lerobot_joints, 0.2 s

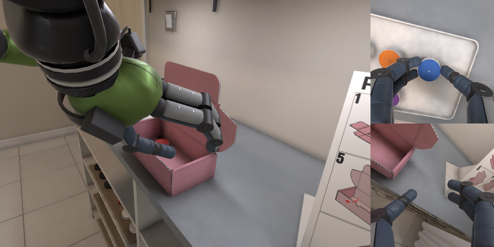R joints 5 -24 137 26 -96 37, 428 -199 173, 75 -5 -66, 44 -71 55, 50, tips 0 -34 145, 12 33 147, -12 33 146. L joints 17 14 81 41 -90 79, 591 299 37, 21 3 -98, 16 -99 0, 31, tips 0 21 144, 12 -26 146, -12 -29 145. Torso joints 747. Base. Camera 277 -385 313, 56 71 -42, 80 -60 5
{"right_j1.pos": 4.6, "right_j2.pos": -24.2, "right_j3.pos": 137.2, "right_j4.pos": 25.9, "right_j5.pos": -95.8, "right_j6.pos": 37.3, "right_grip.pos": 40, "right_thumb_x.pos": 0.0, "right_thumb_y.pos": -34.0, "right_thumb_z.pos": 145.2, "right_index_x.pos": 11.5, "right_index_y.pos": 32.9, "right_index_z.pos": 146.6, "right_middle_x.pos": -11.5, "right_middle_y.pos": 33.1, "right_middle_z.pos": 146.2, "left_j1.pos": 17.2, "left_j2.pos": 14.2, "left_j3.pos": 80.7, "left_j4.pos": 41.3, "left_j5.pos": -89.6, "left_j6.pos": 79.4, "left_grip.pos": 25, "left_thumb_x.pos": 0.0, "left_thumb_y.pos": 21.0, "left_thumb_z.pos": 144.3, "left_index_x.pos": 11.5, "left_index_y.pos": -25.6, "left_index_z.pos": 146.5, "left_middle_x.pos": -11.5, "left_middle_y.pos": -29.4, "left_middle_z.pos": 145.4, "t1.pos": 747.2, "forward.pos": 0.0, "left.pos": 0.0, "turn_left.pos": 0.0}

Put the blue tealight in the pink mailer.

{"right_j1.pos": 4.6, "right_j2.pos": -24.2, "right_j3.pos": 137.3, "right_j4.pos": 25.9, "right_j5.pos": -95.8, "right_j6.pos": 37.3, "right_grip.pos": 40, "right_thumb_x.pos": 0.0, "right_thumb_y.pos": -34.2, "right_thumb_z.pos": 145.2, "right_index_x.pos": 11.5, "right_index_y.pos": 33.0, "right_index_z.pos": 146.5, "right_middle_x.pos": -11.5, "right_middle_y.pos": 33.2, "right_middle_z.pos": 146.1, "left_j1.pos": 17.3, "left_j2.pos": 14.5, "left_j3.pos": 87.9, "left_j4.pos": 41.6, "left_j5.pos": -95.3, "left_j6.pos": 84.3, "left_grip.pos": 13, "left_thumb_x.pos": 0.0, "left_thumb_y.pos": 15.0, "left_thumb_z.pos": 142.6, "left_index_x.pos": 11.5, "left_index_y.pos": -15.7, "left_index_z.pos": 144.2, "left_middle_x.pos": -11.5, "left_middle_y.pos": -26.5, "left_middle_z.pos": 145.4, "t1.pos": 747.2, "forward.pos": 0.0, "left.pos": -0.1, "turn_left.pos": 0.0}
